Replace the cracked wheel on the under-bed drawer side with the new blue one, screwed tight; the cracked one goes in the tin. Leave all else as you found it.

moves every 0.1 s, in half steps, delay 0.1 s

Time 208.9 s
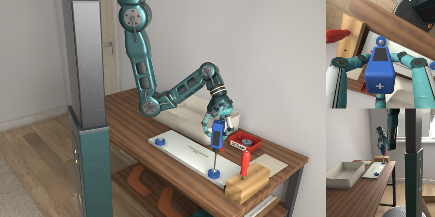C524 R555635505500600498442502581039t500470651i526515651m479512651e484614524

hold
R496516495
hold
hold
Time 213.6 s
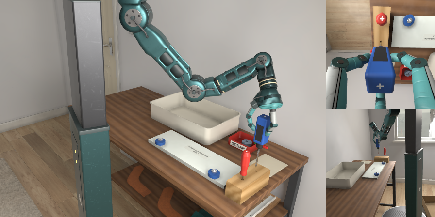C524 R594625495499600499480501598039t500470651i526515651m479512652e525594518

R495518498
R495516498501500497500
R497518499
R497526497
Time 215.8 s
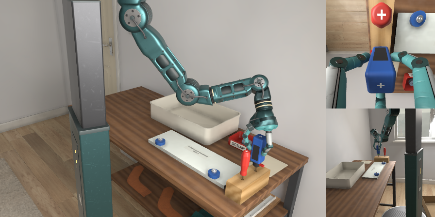C524 R594645495500600499480501598044t500468652i528516652m478513652e520598519

R499472498t500487500i510506500m486508500
R499456498t500482501i514508500m482510500
R499444498t500481501i516509500m481511500
R499434496t500482500i516509500m482510500
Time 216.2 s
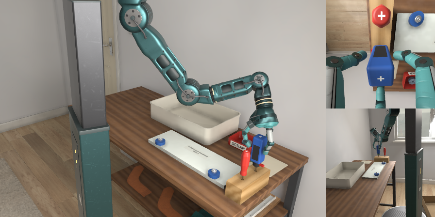C524 R594641495500600499480501598067t500456652i537521652m466520653e520598519

R499430496t500483500i516509500m483510500
R495432498t500483500i516509500m483510500
R476436504500500494500t500483500i516509500m484509500
R455446511497498486500t500485500i516509499m484509499
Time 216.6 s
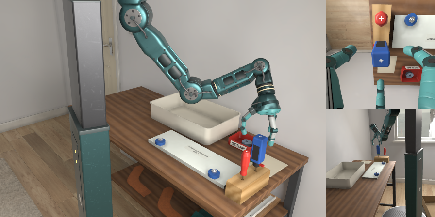C524 R593628495501600499480501598113t500433653i556532653m445532653e523595518

R434464518495500485500i512507499m487507499
R424482520495500487500t500493500
R428494518499500490500t500495500
R443498513499500492500t500498499
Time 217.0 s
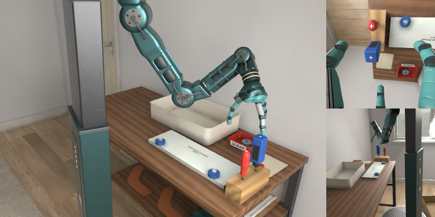C524 R582619499511599496480506598148t500417653i572542652m428542652e514602521

R468500505
Rt500501500
R497502497
hold
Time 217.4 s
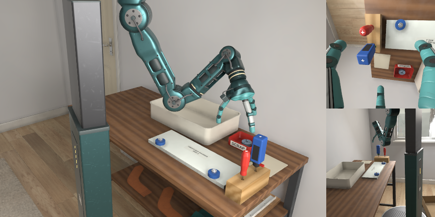C524 R575619501515599495480508598148t500415652i573542652m427542652e507606522

hold
hold
hold
hold
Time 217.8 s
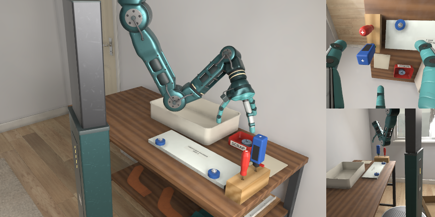C524 R575618501515599496480507598148t500416653i573542652m427542652e507606522

hold
hold
hold
hold
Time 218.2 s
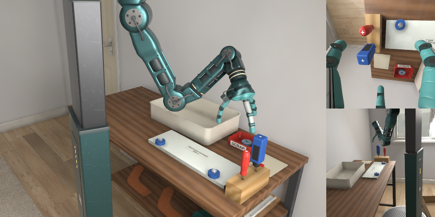C524 R575619501515599496480507598148t500416653i573542652m427542652e507606522

hold
hold
hold
hold
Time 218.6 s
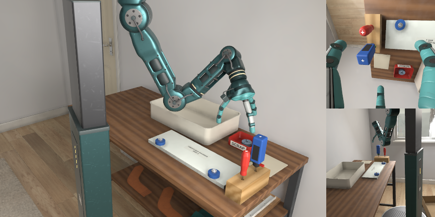C524 R575618501515599496480507598148t500416653i573542652m427542652e507606522

done
